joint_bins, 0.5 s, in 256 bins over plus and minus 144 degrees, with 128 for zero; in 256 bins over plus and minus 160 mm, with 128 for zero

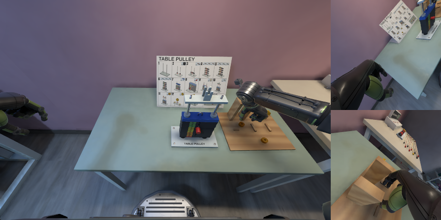R joints 80 57 -96 93 53 -98 125, 490 -423 77, 1 0 -100, 6 -100 0, 42, tips 15 18 124, 24 75 125, 6 76 125, -10 40 66, -22 39 59. L joints 59 117 -49 126 117 -55 -14, 311 396 277, 0 -1 -100, -90 43 -1, 23, tips 15 -20 125, 15 -74 125, 6 -43 74, -10 -40 66, -21 -39 60. Torso joints 338. Base. Head 0 49. Camera 99 1 584, 66 0 -75, 0 -100 0

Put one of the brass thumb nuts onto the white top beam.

124 128 127 127 124 134 127 92 128 131 128 128 125 128 128 125 128 128 128 128 128 128 128 128 128 128 128 128 128 128 61 128 128 128 128 128 128 128 128 128 128 128 128 128 128 128 128 128 128 128 128 128
